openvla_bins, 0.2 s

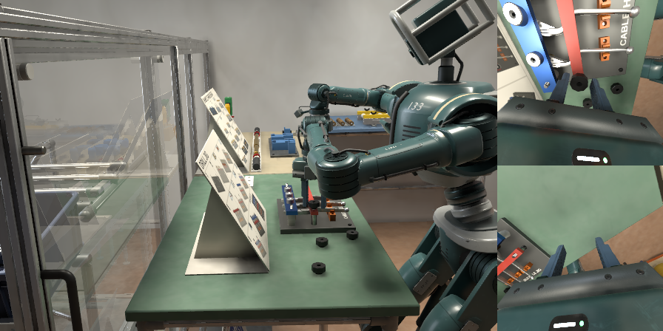R 249 -48 1656, 4 97 25, 44 -24 87, 56. L 181 102 1288, 3 97 24, 92 7 -39, 39. Base. Camera 493, -4 -97 -24

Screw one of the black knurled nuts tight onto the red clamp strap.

128 128 128 128 128 128 131 128 128 128 127 114 124 92 128 128 128
